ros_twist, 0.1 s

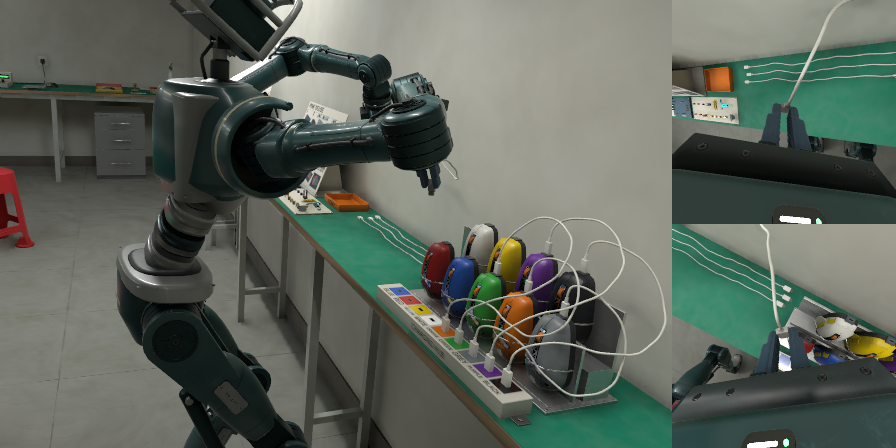R 413 -221 1052, 47 16 -87, 52 -84 13, 15. L 473 70 1074, 38 29 -88, -32 -85 -42, 11. Base. Camera -332 -1205 1307, 46 84 -28, 89 -45 7

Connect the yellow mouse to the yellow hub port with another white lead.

right_twist: {linear: {x: 0.000, y: 0.000, z: 0.000}, angular: {x: 0.00, y: 0.00, z: 0.00}}
right_gripper: {position: 0.000}
left_twist: {linear: {x: 0.000, y: 0.000, z: 0.000}, angular: {x: 0.00, y: 0.00, z: 0.00}}
left_gripper: {position: 0.000}
cmd_vel: {linear: {x: -0.025, y: -0.083}, angular: {z: -0.27}}
